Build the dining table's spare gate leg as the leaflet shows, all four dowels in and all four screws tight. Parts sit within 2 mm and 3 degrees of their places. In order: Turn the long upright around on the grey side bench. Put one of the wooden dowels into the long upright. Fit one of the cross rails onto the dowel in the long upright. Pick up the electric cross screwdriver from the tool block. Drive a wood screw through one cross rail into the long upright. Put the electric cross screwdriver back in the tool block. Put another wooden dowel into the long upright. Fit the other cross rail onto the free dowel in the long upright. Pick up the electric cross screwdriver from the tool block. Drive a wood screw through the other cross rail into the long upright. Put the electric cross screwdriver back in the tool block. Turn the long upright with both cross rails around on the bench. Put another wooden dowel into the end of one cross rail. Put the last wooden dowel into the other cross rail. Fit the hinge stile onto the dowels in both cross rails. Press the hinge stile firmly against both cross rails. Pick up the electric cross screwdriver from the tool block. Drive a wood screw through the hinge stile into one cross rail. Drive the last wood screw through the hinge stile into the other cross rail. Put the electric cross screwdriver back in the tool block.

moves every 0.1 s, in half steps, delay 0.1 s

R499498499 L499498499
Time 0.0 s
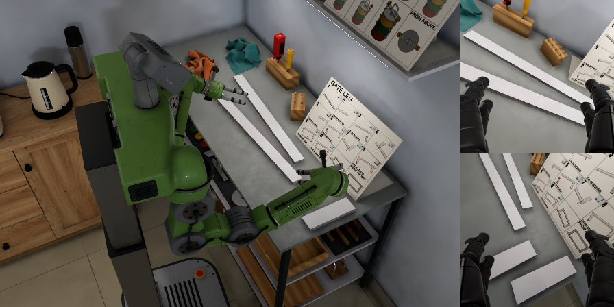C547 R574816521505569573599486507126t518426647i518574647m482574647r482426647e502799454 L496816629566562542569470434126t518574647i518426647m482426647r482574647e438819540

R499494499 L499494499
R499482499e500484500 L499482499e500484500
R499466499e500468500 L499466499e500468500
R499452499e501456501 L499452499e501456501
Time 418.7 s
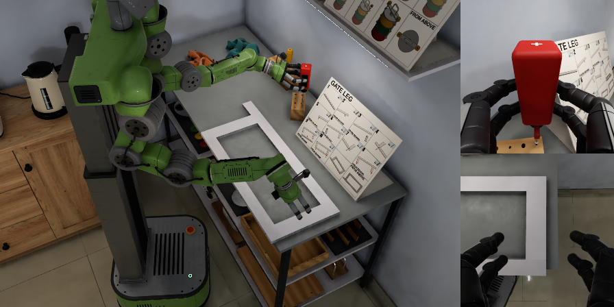C547 R551828499533593518547500412090t518447647i518553646m482553647r482447647e456784501 L574813649594524475474500403034t519524644i518474645m482475645r482525645e453786621

hold
hold
hold
hold
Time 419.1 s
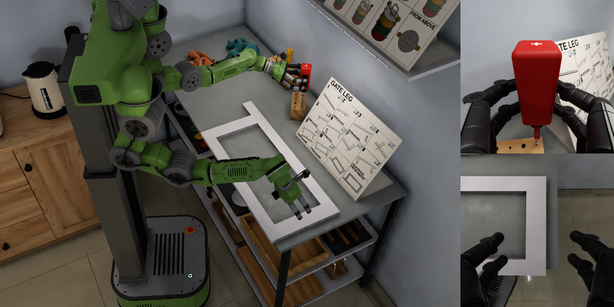C547 R551828499533593518547500412090t518447647i518553646m482553647r482447647e456784501 L575813649594524475474500403034t519524644i518474645m482475645r482525644e453786621

hold
hold
L496500498
L496490498
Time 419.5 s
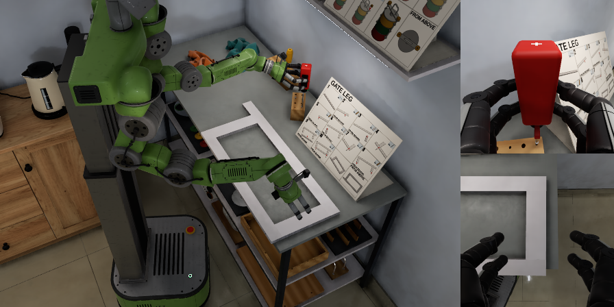C547 R551828499533593518547500412090t518447647i518553646m482553647r482447647e456784501 L575813649594524475474500403034t519524644i518474645m482475645r482525644e453786621

L497478497
L499466499t499457474i501559452m501558452r501442455
L497460500
L496460498
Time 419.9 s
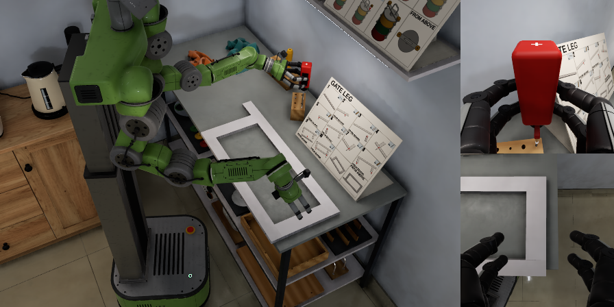C547 R551828499533593518547500412090t518447647i518553646m482553647r482447647e455784501 L575810649594525475474500403034t519524644i518474645m482475645r482525645e452785621

L496460498
L499460499
L500460500
L501460499
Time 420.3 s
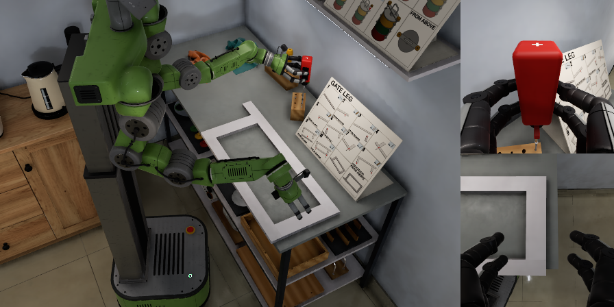C547 R551828499533593518547500412090t518447647i518553646m482553647r482447647e455784501 L575802649594525475474500403034t518524644i518474645m482475645r482525645e452782621

L503458497
L506458495
L507462496
L507470496
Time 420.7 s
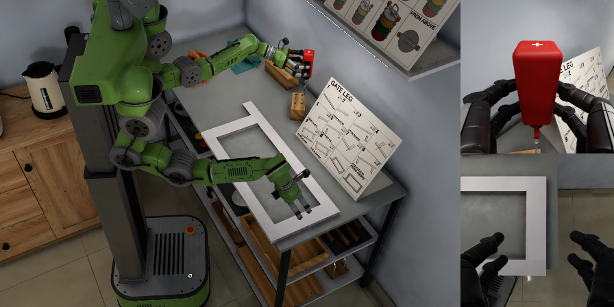C547 R551828499533593518547500412090t518447647i518553646m482553647r482447647e455784501 L576794648594524475474500403034t518524644i518474645m482475645r482525645e453779621

L503482497
hold
hold
hold
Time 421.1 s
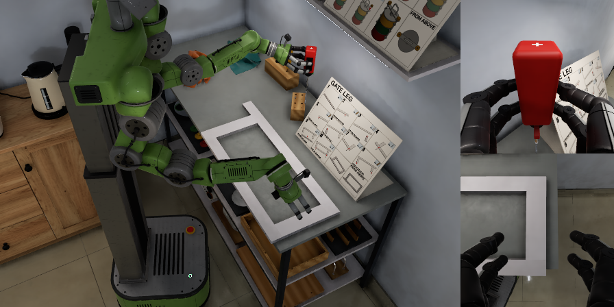C547 R551828499533593518547500412090t518447647i518553646m482553647r482447647e455784501 L577791648594525475474500403034t518524644i518474645m482475645r482525645e454778621

hold
hold
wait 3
B499498502
B496494507
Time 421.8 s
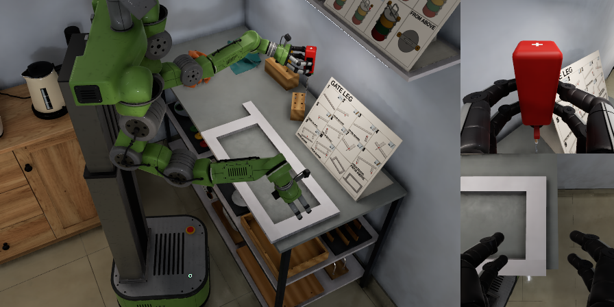C547 R551828499533593518547500412090t518447647i518553646m482553647r482447647e455784501 L577791648594524475474500403034t518524644i518474645m482475645r482525645e453779621

B492487516
L493494496 B488480525
B484473534
B480466541
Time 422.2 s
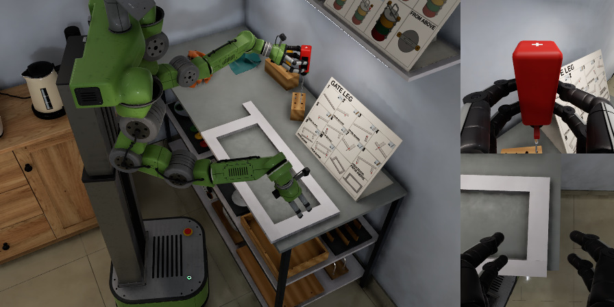C547 R551828501532593519552500414090t518447647i518553646m482553647r482447647e454785496 L568792652595525480479500402034t518524644i518474645m482475645r482525645e444779616

B477460549
B475454555
B472449561
B470445567
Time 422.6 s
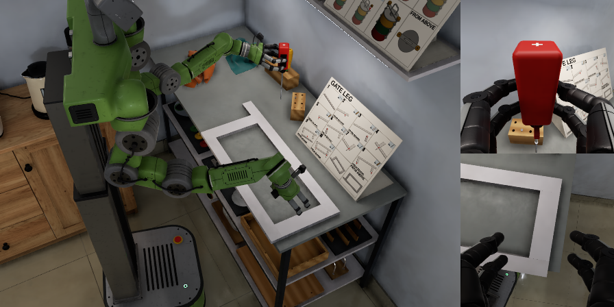C547 R548828503529593524564500423090t518447647i518553646m482553647r482447647e454784484 L543791655597524494494500400034t518524644i518474645m482475645r482525645e425779601

B469442572
B467439574
B466436576
B465435578
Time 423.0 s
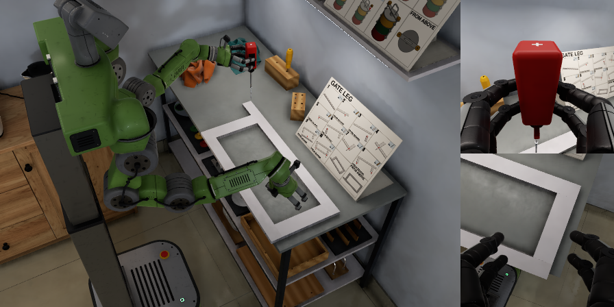C547 R545828507524593529577500436090t518447647i518553646m482553647r482447647e456784473 L513791656596524512512500401034t518524644i518474645m482475645r482525645e409779584

B466434579
B466435578
B466437577
B467439574
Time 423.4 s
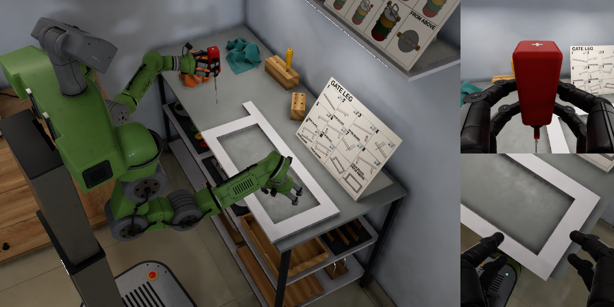C547 R540828510517593533589500455090t518447647i518553646m482553647r482447647e461784457 L475791647591524533534500406034t518524644i518474645m482475645r482525645e390779554

B469442570
B471446565
B473451560
B475456554
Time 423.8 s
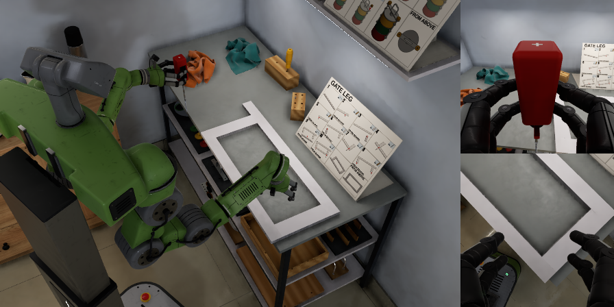C547 R535828512509593536597500476090t518447647i518553646m482553647r482447647e471784442 L440791631581524553555500416034t518524644i518474645m482475645r482525645e378779519

B478461548
B481467540
B485474532
B489482523
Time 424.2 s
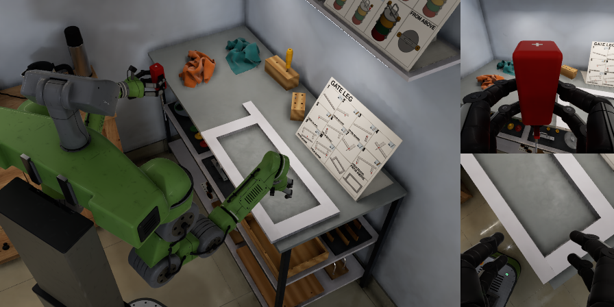C547 R532828513504593537599500489090t518447647i518553646m482553647r482447647e477784435 L422791618573524564566500424034t518524644i518474645m482475645r482525645e375779500

B493489515
B497495507
hold
Lt500457475i500559451
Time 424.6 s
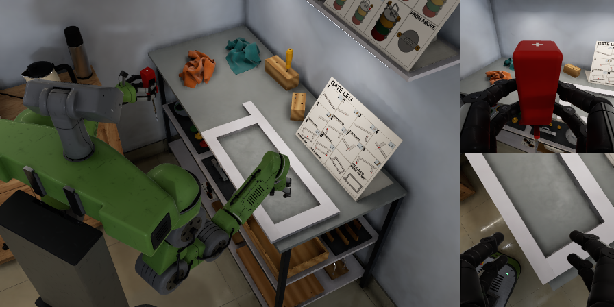C547 R531828514502593537600500493090t518447647i518553646m482553647r482447647e478784434 L417791615571524566568500427034t518524644i518474645m482475645r482525645e375779496

hold
hold
hold
hold
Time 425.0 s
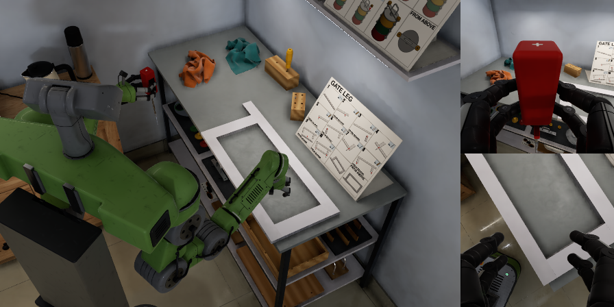C547 R530828514503593537600500493090t518447647i518553646m482553647r482447647e478784434 L417792615571524566568500427034t518524644i518474645m482475645r482525645e375779496

hold
hold
R510500493496512504500t500499500i500502500m500502500r500498500 L513500485505508506500
R522500488491526508500t500498500i500503500m500503500r500497500 L528502468509516513500
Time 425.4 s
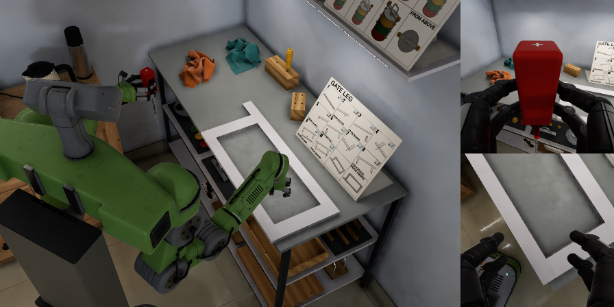C547 R531828514502593537600500493090t518447647i518553646m482553647r482447647e478784434 L417791615571524566568500427034t518524644i518474645m482475645r482525645e375779496

R535498484487538512500 L541504453512522519500
R543500482484548515500 L551504444515528522500
R549500479481554515500 L560506438518532525500e509512489
R547502478480556513500 L562506437519534526500e512514492
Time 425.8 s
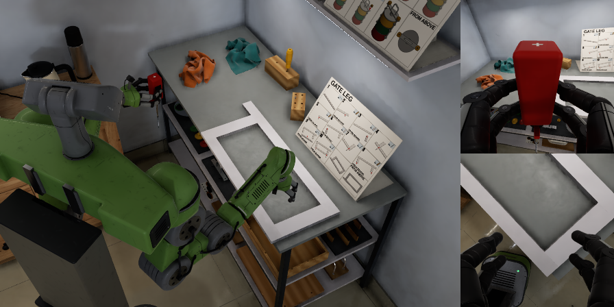C547 R538829511503596526592508463094t518445647i518555646m482555647r482445647e485779440 L427793605578529556553517417034t518524645i518474645m482475645r482525645e377780492

R546500479481556512500 L560510438519536526500
R546500476481556509500 L559510440519536523500
R543500476480554508500 L557514438520534522500
R540500476481552506500 L556518440520534522500
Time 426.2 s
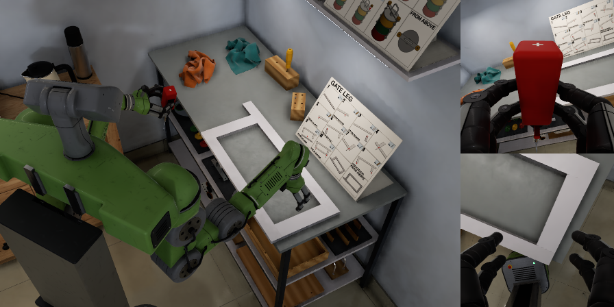C547 R547830507502599513573508432095t518445647i518555646m482555647r482445647e491775444 L438796594583537542531534411034t518524645i518474645m482475645r482525645e379782491

R535500479484544504500 L554522441520536522500
R525500482489534502500 L553524445522536521500
R513498491493518501500 L550526445523536519500
R503498494497506500500 L550526445522536518500
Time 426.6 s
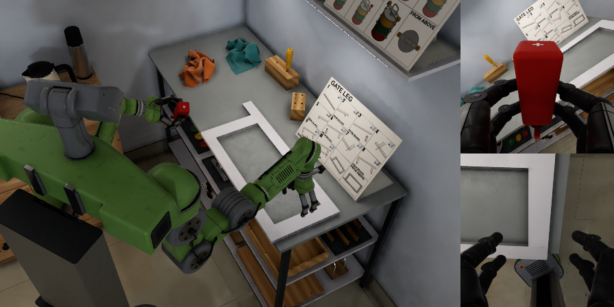C547 R555830502500600500545501411095t518445647i518555646m482555647r482445647e498769449 L452802580585546526498552415034t518524645i518474645m482475645r482525645e382783489

L549526444522536518500
L549526444522536518500
L547528439522536518500
L549526438522536515500
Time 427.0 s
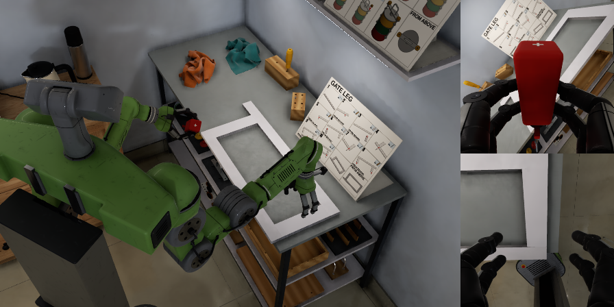C547 R555830502500600500544500410095t518445647i518555646m482555647r482445647e498769449 L463808568583554512470563429034t518525645i518474645m482475645r482525645e385784488

L546528435524536514500
L546528435524538514500
L543528435524538514500
L543526435522538512500
